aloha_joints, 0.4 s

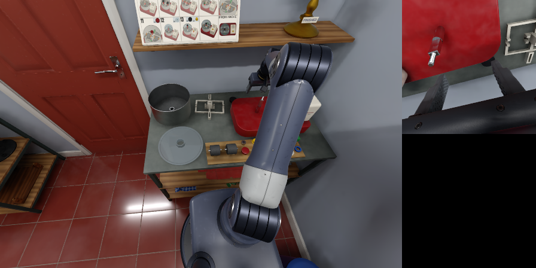R joints 22 48 61 8 55 -25, 645 -213 224, 30 0 -95, 1 100 0, 68. Torso joints 539. Base. Camera 14 145 773, 57 -6 -82, -11 -99 0
[0.390, 0.844, 1.066, 0.138, 0.955, -0.441, 0.62, 0.539, 0.000, 0.000, 0.000]

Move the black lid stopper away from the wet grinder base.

[0.331, 1.036, 0.914, 0.148, 0.844, -0.399, 0.62, 0.539, 0.000, 0.000, 0.000]
